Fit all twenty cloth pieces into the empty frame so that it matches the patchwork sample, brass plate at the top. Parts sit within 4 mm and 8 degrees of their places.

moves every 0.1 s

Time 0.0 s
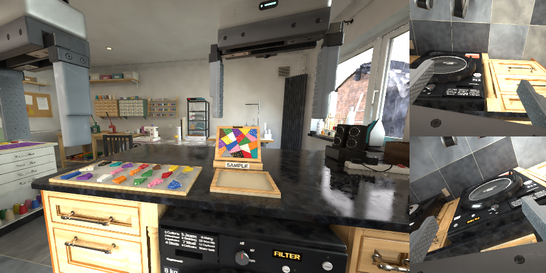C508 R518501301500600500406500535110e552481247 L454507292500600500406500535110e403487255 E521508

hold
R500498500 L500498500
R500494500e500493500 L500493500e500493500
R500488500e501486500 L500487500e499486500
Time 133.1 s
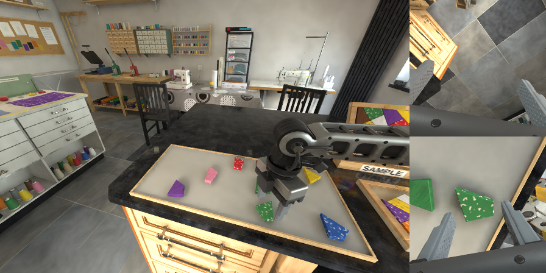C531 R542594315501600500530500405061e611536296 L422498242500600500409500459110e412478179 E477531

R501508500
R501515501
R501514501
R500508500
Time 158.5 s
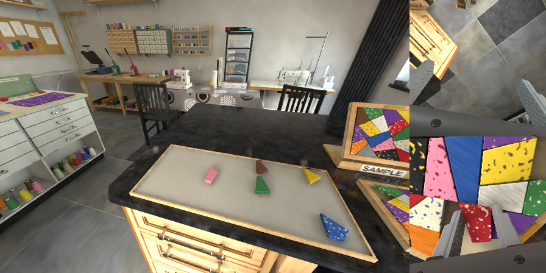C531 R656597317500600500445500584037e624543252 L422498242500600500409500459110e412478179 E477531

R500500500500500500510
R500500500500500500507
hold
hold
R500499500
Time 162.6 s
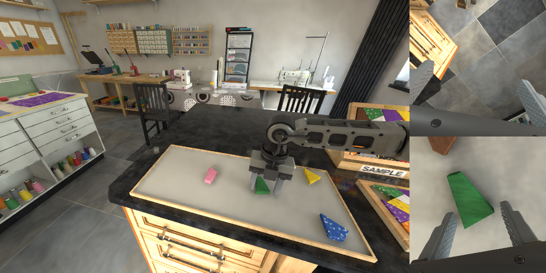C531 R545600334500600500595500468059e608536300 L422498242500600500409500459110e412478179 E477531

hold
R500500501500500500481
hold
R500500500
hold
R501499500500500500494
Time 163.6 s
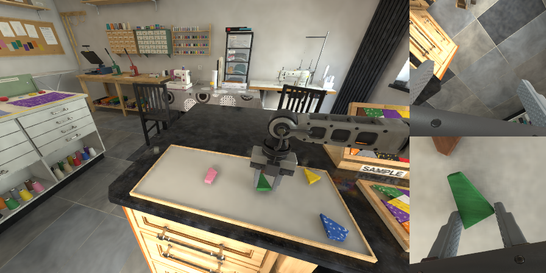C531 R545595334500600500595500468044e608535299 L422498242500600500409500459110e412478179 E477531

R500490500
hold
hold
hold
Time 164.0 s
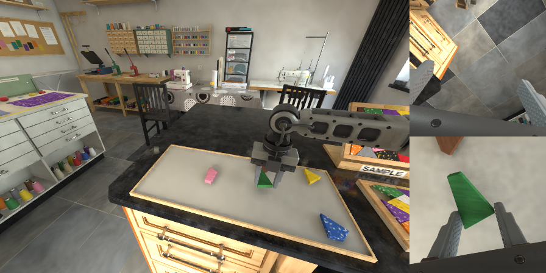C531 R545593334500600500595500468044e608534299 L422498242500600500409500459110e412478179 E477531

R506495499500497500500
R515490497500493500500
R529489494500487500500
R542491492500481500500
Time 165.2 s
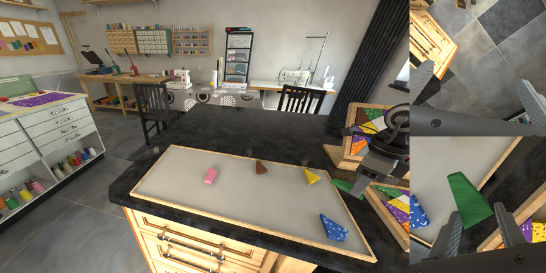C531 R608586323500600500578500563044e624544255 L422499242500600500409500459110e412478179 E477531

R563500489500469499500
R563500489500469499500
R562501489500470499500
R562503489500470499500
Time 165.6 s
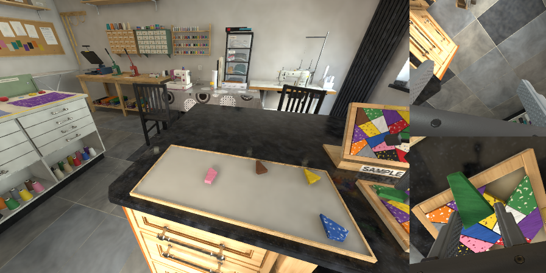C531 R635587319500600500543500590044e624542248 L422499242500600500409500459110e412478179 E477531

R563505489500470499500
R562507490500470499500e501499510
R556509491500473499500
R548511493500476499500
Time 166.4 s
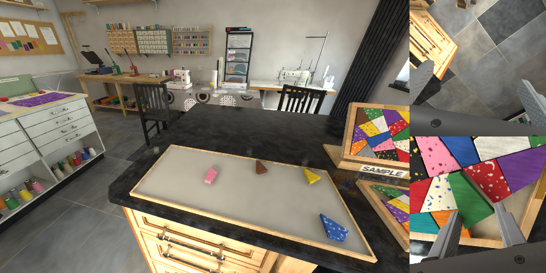C531 R668594313500600500490500599044e624540256 L422498242500600500409500459110e412478179 E477531

hold
hold
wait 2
R500499501
hold
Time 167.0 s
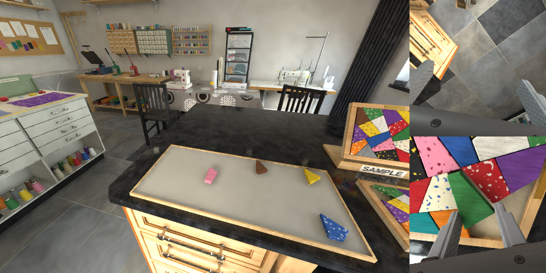C531 R668594313500600500490500599044e624540256 L422499242500600500409500459110e412478179 E477531

hold
hold
R499503500500499500500
R499505500
R500506500
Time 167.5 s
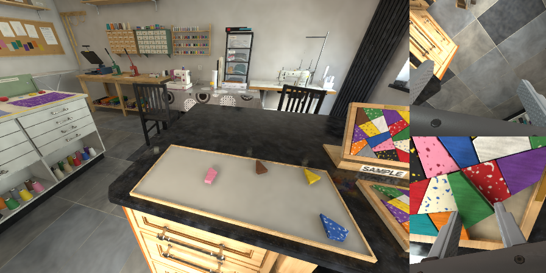C531 R668595314500600500489500599044e624540256 L422499242500600500409500459110e412478179 E477531

R500506500
R499505500
R498504499
R499503499500501500500
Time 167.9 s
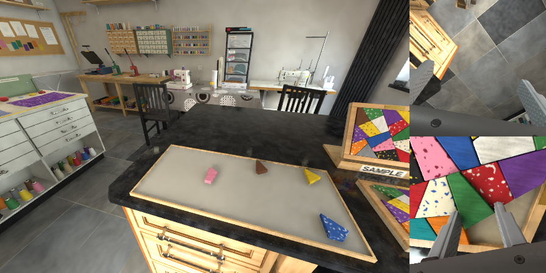C531 R668597313500600500489500599044e624541256 L422499242500600500409500459110e412478179 E477531

hold
R500500500
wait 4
R500500499
hold
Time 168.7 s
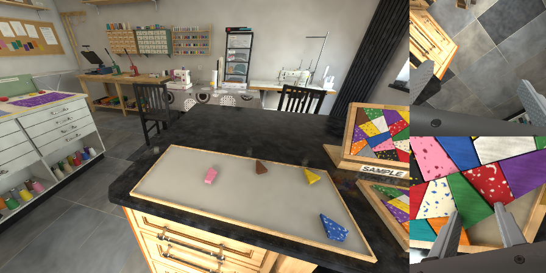C531 R668598313500600500490500599044e624541255 L422499242500600500409500459110e412478179 E477531

hold
hold
R500500500500500500510
R500500500500500500507
hold
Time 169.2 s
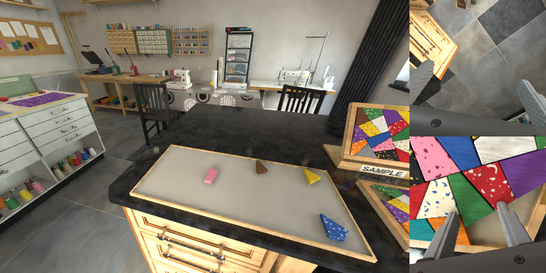C531 R668598313500600500490500599051e624541255 L422499242500600500409500459110e412478179 E477531

hold
R500496500
R500489500
R497484502500498500500
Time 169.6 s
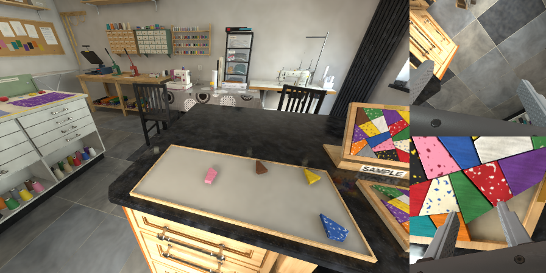C531 R668594313500600500489500599051e624540255 L422499242500600500409500459110e412478179 E477531

R491483504500496500500e500500498
R481485510500491500500
R469488516500485500500
R457492522500480500508
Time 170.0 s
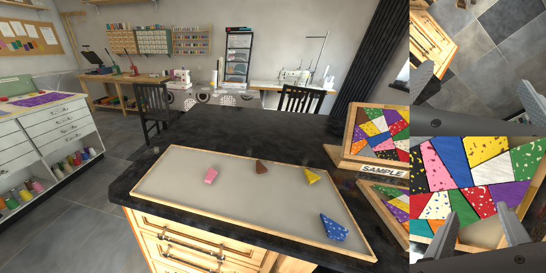C531 R657588318501600500472500596051e624539254 L422498242500600500409500459110e412478179 E477531

R449495526500476500500
R445497529499474500500e500500512
R444499530500473501500e499503515
R444500529500473501500e499500520
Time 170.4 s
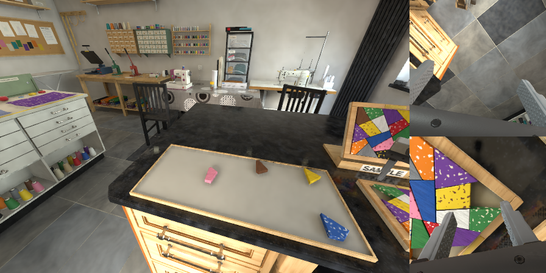C531 R633587330501600500438500578059e624540258 L422498242500600500409500459110e412478179 E477531

R444500528500474501500e498497524
R444502528500474500500e496499529
R444503529500473500500
R447505528500475501500
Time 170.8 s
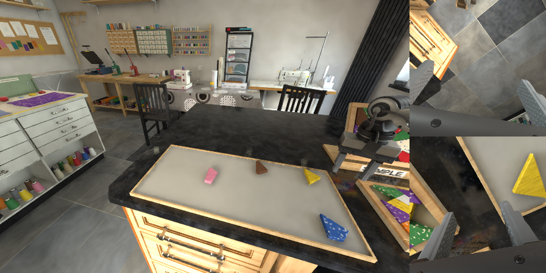C531 R609588342501600500412501548059e623539269 L422499242500600500409500459110e412478179 E477531

R453509524500478501500
R464511519500483500500
R476513512500489500500
R488511506500494501500
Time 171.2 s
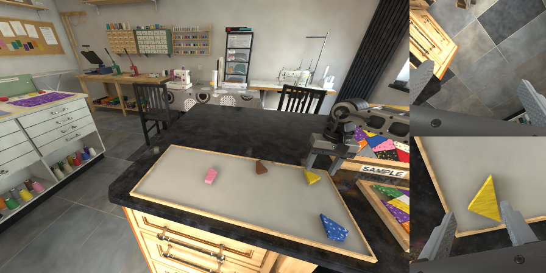C531 R595593349501600500404501527059e619537281 L422499242500600500409500459110e412478179 E477531

R496505502
R499501501
hold
hold
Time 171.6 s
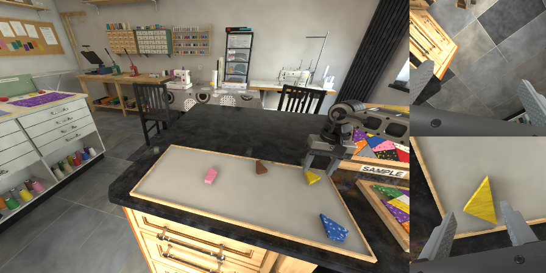C531 R594594349500600500403500526059e619537281 L422499242500600500409500459110e412478179 E477531

R500508500
R500515500
R500514500
R500508500
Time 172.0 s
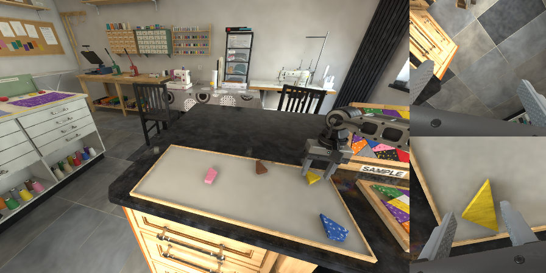C531 R594599349500600500404500526059e619537282 L422499242500600500409500459110e412478179 E477531

R500504500
hold
hold
R500500500500500500481
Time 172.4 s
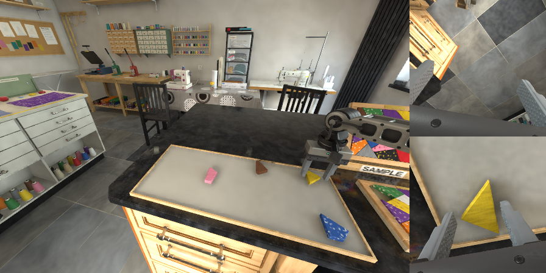C531 R594600349500600500404500526058e619537282 L422499242500600500409500459110e412478179 E477531

hold
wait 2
R500499500500500500494
R500493500
R500487500
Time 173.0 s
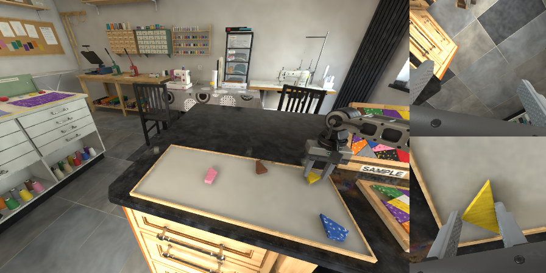C531 R594599349500600500404500526045e619537282 L422499242500600500409500459110e412478179 E477531

R500484500
R500485500
R500490500
hold
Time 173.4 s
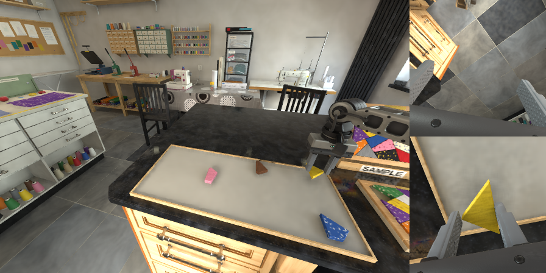C531 R594593349500600500404500526045e619537281 L422499242500600500409500459110e412478179 E477531

hold
hold
R506493498500504499500
R514487495500508499500
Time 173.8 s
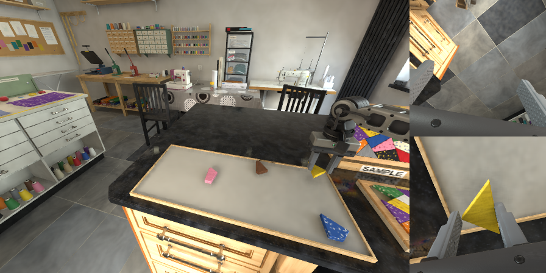C531 R596591349501600500405501530045e619537281 L422499242500600500409500459110e412478179 E477531

R526487491500516500500
R539490487500523500500
R549493484500529500500e506504476
R554496481500533500500e506506476
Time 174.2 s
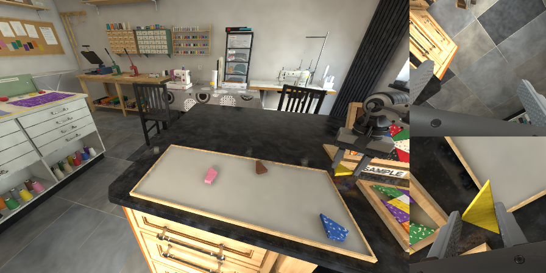C531 R614586343500600500422500562045e622537273 L422498242500600500409500459110e412478179 E477531

R556498481500535500500e505504478
R557499481500535500500e503503482
R557500481500534499500
R557501481500534499500
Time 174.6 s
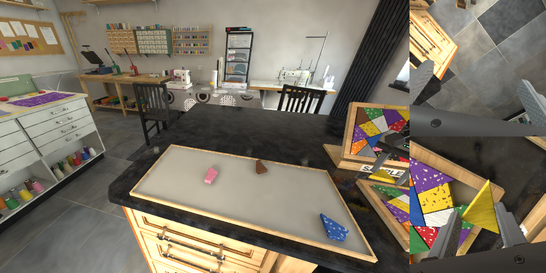C531 R638586335500600500464500593045e623539265 L422498242500600500409500459110e412478179 E477531

R557502480500534499500
R556504481500534499500
R551509483500531499500
R544512486500526499500
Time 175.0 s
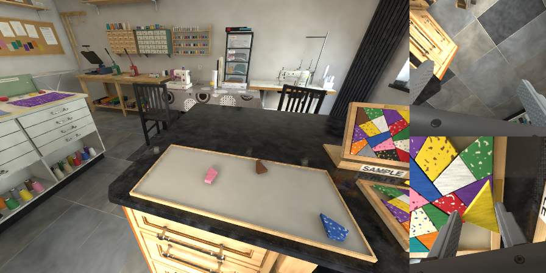C531 R662589327500600500511500599045e623538266 L422498242500600500409500459110e412478179 E477531

R531514490500519499500
R519515494500511499500e498504509
R509510498500505499500
hold
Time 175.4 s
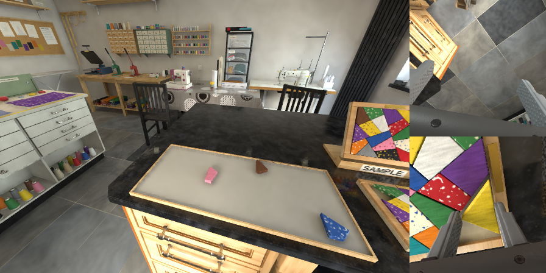C531 R669593325500600500527500596045e622538270 L422498242500600500409500459110e412478179 E477531

hold
hold
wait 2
R499501501
hold
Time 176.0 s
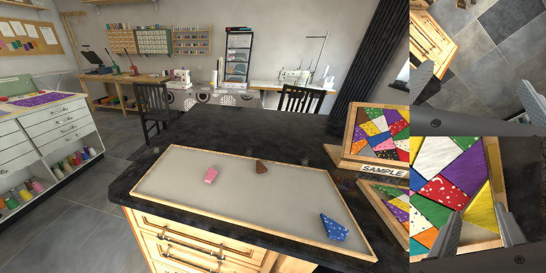C531 R669594325500600500527500596045e623538270 L422498242500600500409500459110e412478179 E477531

hold
hold
R500502501
R500504501
R500506500
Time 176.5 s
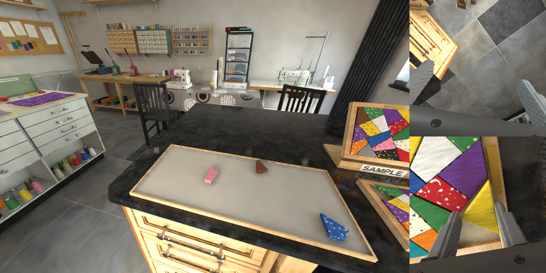C531 R669595326500600500526500596045e622539270 L422498242500600500409500459110e412478179 E477531

R500506500
R499505500
R499504501
hold
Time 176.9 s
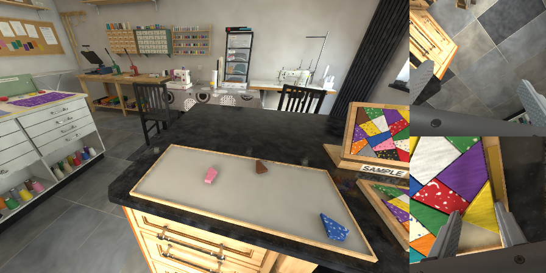C531 R668597326500600500526500596045e622539270 L422498242500600500409500459110e412478179 E477531

hold
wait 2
R500500500500500500510
R500500500500500500507
hold
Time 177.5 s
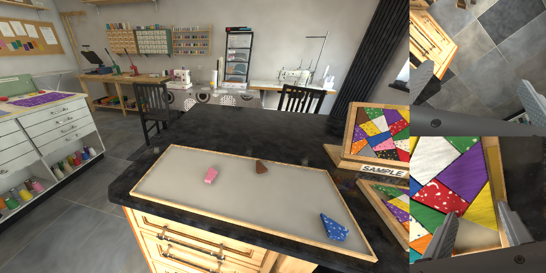C531 R668597326500600500526500596052e622539270 L422498242500600500409500459110e412478179 E477531

hold
R500499500
R500493500
R499487499
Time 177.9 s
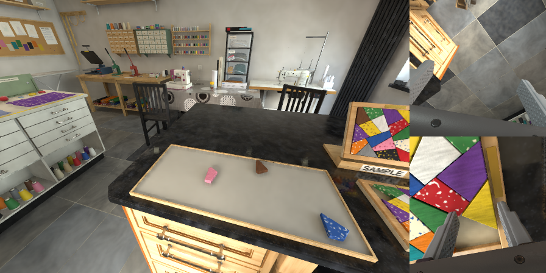C531 R668595326500600500526500596052e622539270 L422498242500600500409500459110e412478179 E477531

R493484498500503500500
R484484497500508500500
R470487494500516500500e504503472
R456490491500523500513e503506463
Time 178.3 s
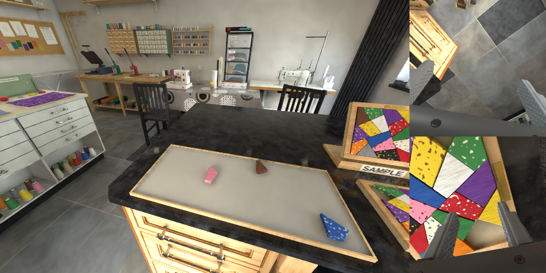C531 R659589324501600500542500591052e624539263 L422498242500600500409500459110e412478179 E477531

R444493488500529500500e502507463
R437496487500533501500e500507467
R433498487501535501500e498509471
R432500487500536501500e498506479
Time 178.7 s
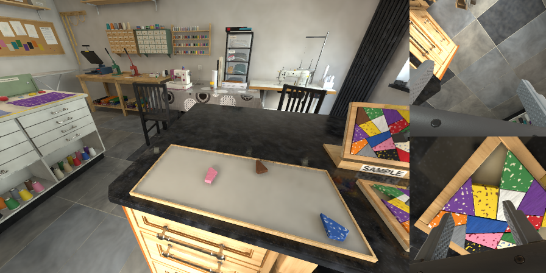C531 R632587318502600501580498560065e624542248 L422498242500600500409500459110e412478179 E477531

R432501487500536502500e498504484
R433501487500535502500e499497488
R433502487500535501500e500492495
R434505487500535501500e501495501
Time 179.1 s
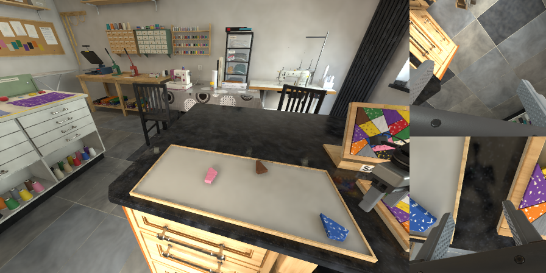C531 R604588312502600500599498512065e624541243 L422498242500600500409500459110e412478179 E477531

R439508488500531502500e501499508
R448511490500527502500e501499514
R463514493500520501500e501500513
R476514496499512501500e502498510
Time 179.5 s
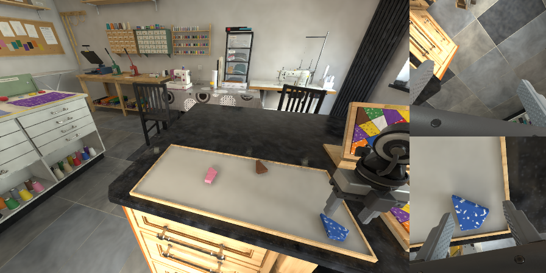C531 R584593307501600501597499477065e624541247 L422498242500600500409500459110e412478179 E477531

R489509498e501497505
R497503499500501501500e499500502
R499500500
hold
R500501500
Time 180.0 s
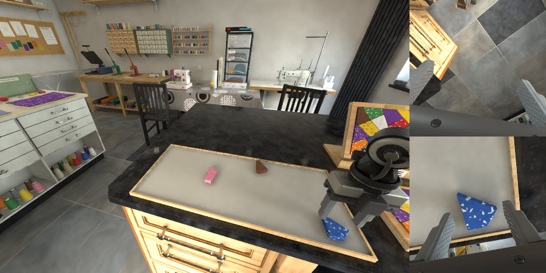C531 R582594307500600500597500474065e624540248 L422498242500600500409500459110e412478179 E477531

R501508500
R501514500
R500513500
R500508500500501500500
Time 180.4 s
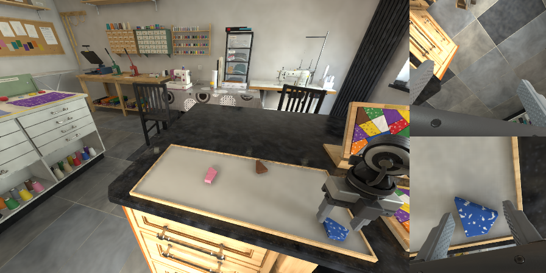C531 R583598307500600500597500474065e624539248 L422498242500600500409500459110e412478179 E477531

R500504500
R500501500500500500500
R500500500
hold
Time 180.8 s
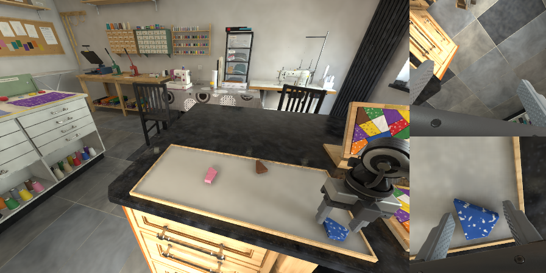C531 R583599307500600500596500474065e624539248 L422498242500600500409500459110e412478179 E477531

R500500500500500500481
hold
hold
hold
R500499500
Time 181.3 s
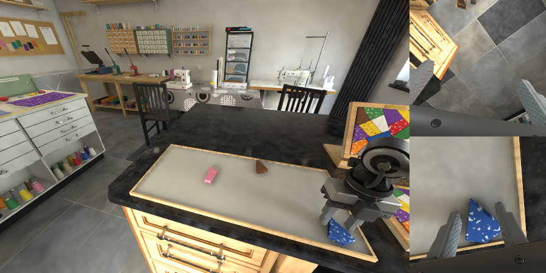C531 R583599307500600500596500474046e624539248 L422498242500600500409500459110e412478179 E477531

R500494500
R500488500
R500484500
R500484500e500505499
